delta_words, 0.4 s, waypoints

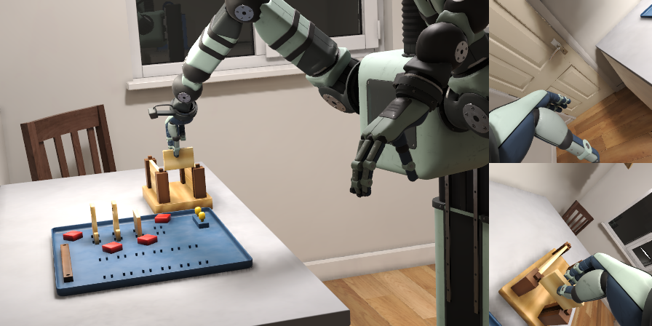R -198 400 1961, -5 100 7, -31 -8 95, 5, tips 12 29 106, 18 46 106, 3 46 106, -8 34 55. L 178 287 1105, 0 100 0, 86 0 50, 81, tips 13 10 103, 18 -89 104, 3 -89 105, -11 -90 102. Base. Camera 554, -1 22 98, 100 7 0

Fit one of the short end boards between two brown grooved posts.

R left 1 down 5 tipaway 0 close 5t500511497i500496499m501494497r500500500 L left 1 down 1 near 1 B500500500
